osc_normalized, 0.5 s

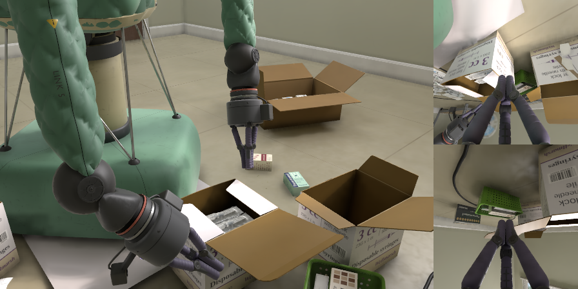R 353 -479 186, 66 18 -72, -59 72 -36, 2. L 409 -157 199, 9 -40 -91, 76 62 -20, 2. Camera 389 -923 618, -6 90 -44, 100 7 0

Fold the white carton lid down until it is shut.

[0.083, 0.027, -0.091, 0.000, 0.000, 0.000, 1.00, -0.021, -0.021, -0.102, 0.000, 0.000, 0.000, 1.00]
